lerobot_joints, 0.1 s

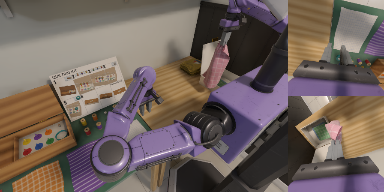R joints 149 61 68 108 4 -144 121, 384 -273 386, -2 0 -100, 27 96 0, 2. L joints 151 83 40 137 -40 -113 89, 347 287 180, 0 0 -100, -1 100 0, 29. Torso joints 692. Base. Camera -65 541 717, 64 -38 -67, -53 -85 -2
{"right_j1.pos": 149.2, "right_j2.pos": 60.9, "right_j3.pos": 67.6, "right_j4.pos": 107.9, "right_j5.pos": 3.8, "right_j6.pos": -143.9, "right_j7.pos": 120.7, "right_grip.pos": 2, "left_j1.pos": 151.3, "left_j2.pos": 82.6, "left_j3.pos": 40.2, "left_j4.pos": 137.1, "left_j5.pos": -40.0, "left_j6.pos": -113.4, "left_j7.pos": 89.2, "left_grip.pos": 30, "t1.pos": 691.6, "forward.pos": 0.0, "left.pos": 0.0, "turn_left.pos": 0.0}

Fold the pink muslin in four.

{"right_j1.pos": 146.0, "right_j2.pos": 60.8, "right_j3.pos": 69.4, "right_j4.pos": 111.0, "right_j5.pos": -1.0, "right_j6.pos": -138.1, "right_j7.pos": 119.4, "right_grip.pos": 3, "left_j1.pos": 151.3, "left_j2.pos": 82.6, "left_j3.pos": 40.2, "left_j4.pos": 137.1, "left_j5.pos": -39.9, "left_j6.pos": -113.4, "left_j7.pos": 89.3, "left_grip.pos": 30, "t1.pos": 691.6, "forward.pos": 0.0, "left.pos": 0.0, "turn_left.pos": 0.0}
